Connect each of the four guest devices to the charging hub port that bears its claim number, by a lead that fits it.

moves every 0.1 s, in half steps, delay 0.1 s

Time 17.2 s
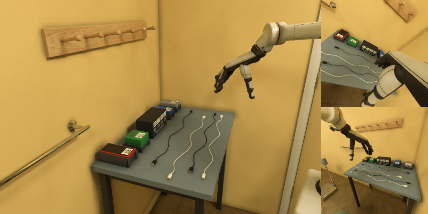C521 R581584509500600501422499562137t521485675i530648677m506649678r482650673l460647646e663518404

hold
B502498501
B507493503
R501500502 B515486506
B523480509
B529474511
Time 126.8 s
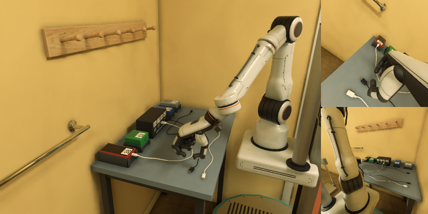C521 R528644466500600501405500531013t525542655i525591656m509561605r486557594l470555585e629517506

R504502502498496501500
R501500502
hold
hold
hold
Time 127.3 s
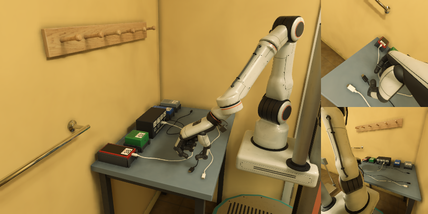C521 R529645466499600500403499525013t525542655i525591656m509561605r486557594l469555585e631517508

R500498503
R498500504
hold
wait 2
R502506496500498500500t499499500i499502500
R503518490500494500500
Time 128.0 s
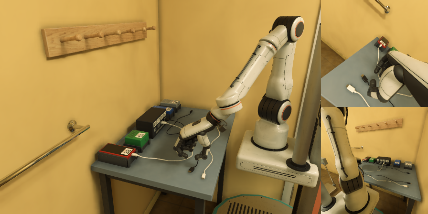C521 R529645466499600500403499526013t525542655i525591656m509561605r486557594l469555585e630517508

R502532486500490500500t500499500
R502540483500488500500t500499500
R503538488500492500500
R502530493
R502522499
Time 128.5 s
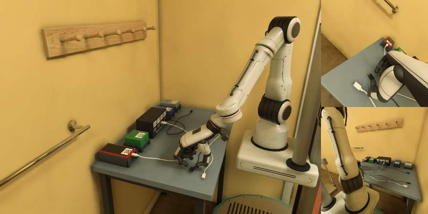C521 R529654462500600501402500518015t524541654i524593656m509561605r486557594l470555585e624517503

R501516502
hold
Ri500500501
hold
Rt500503500i500498501
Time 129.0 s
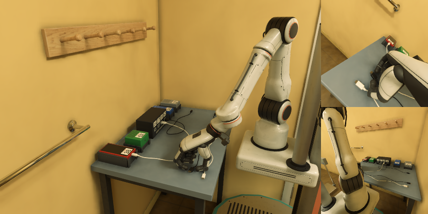C521 R529657462499600500402499518015t524541655i524592656m509561605r486557594l469555585e621517501

Rt500505500i500496501
hold
Rt500503500i500496501
Rt500502500i500496500
Rt500502500i500496500
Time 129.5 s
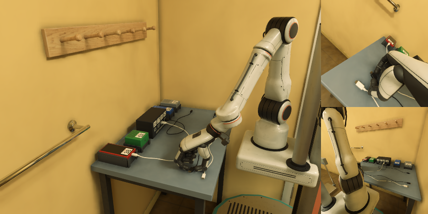C521 R529657462499600500402499518008t524546655i525588656m509561605r486557594l469555585e621517501

Rt500502500i500496500
Rt500499500i500500501
Rt501509496i501492496m500500498r500501498l501500498
Rt503519490i504483490m500499495r500500496l501501496
Rt504526486i505476486r500500496
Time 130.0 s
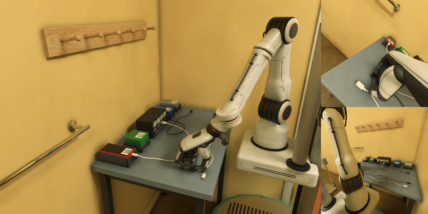C521 R529657462500600500402500518002t524549654i526583655m509561604r486557593l470555584e621517501

R501500502t504524487i504479488m500500495r500500496l501501496
Rt504526487i503477488m500500495r500500496l501501497
Ri504477487r500500496l501501497
Rm500500496r500501496l500501497
Rt505526486m500500496r500501496l500501497
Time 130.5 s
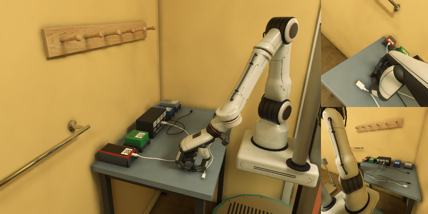C521 R529657462500600500402500518001t524550654i527582655m509561596r486557586l470557578e621517501

R501494502
R501482504m500501496r499501496l500501497
R499462508500504500500
R498448517500510500500
R496452534500520500500t505526485m500502498r500502498l500501499
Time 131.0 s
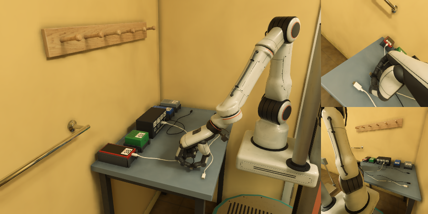C521 R529651463500600500402500520001t524550654i526582655m509562591r486558581l469559573e624517503

R492464552500530500500
R490474559500536500500
R490480559500536500500
R489482560502536499500
R489486560502538499500
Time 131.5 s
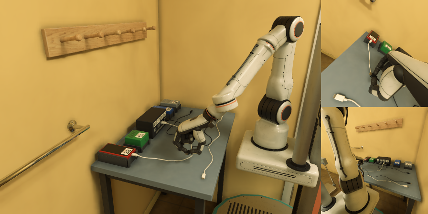C521 R527643477500600499412500548002t524550654i526582655m509564589r486560580l469560573e630517507

R490492559503538500500
R490494559503536500500
R489496560503536500500
R489498560501536502500
R490500559503536500500
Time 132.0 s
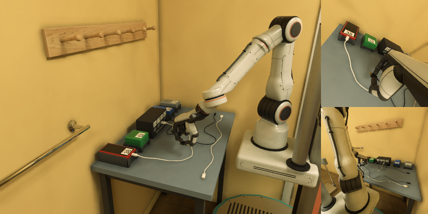C521 R523641493500600499434500575002t524550654i526582655m509564589r486560580l469560573e627517506

R490498559502538499500
R490500559502538499500
R489500560503536500500
R489500560503536500500
R490500559503536500500
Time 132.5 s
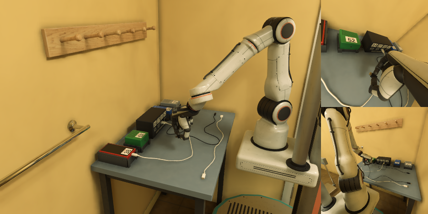C521 R520641508500600499463501593002t524550654i526582655m509564589r486560580l469560573e619518504

R491500560503536500500
R490500559501536502500
R490502556501536502500
R492504557503536500500
R490506559502536499500
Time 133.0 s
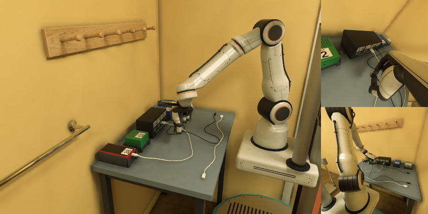C521 R517642524499600499498501600002t524550654i526582655m509564589r486560580l469560573e609519504

R489508557502536499500
R489512557503534500500
R488514555503534500500
R475514553504528499500
R460514547506520498500
